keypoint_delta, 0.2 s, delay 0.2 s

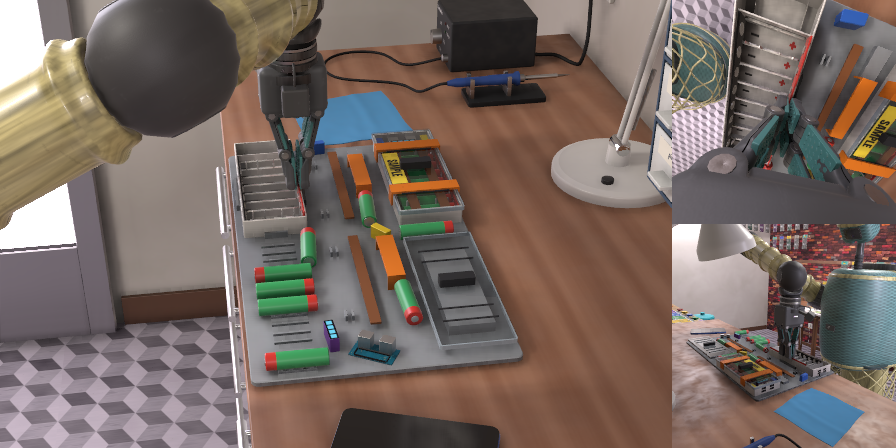R -64 664 1255, 0 100 0, 99 0 13, 3. Camera 713, -1 51 86, 100 2 0

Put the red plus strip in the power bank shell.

R500500500485500498515500501
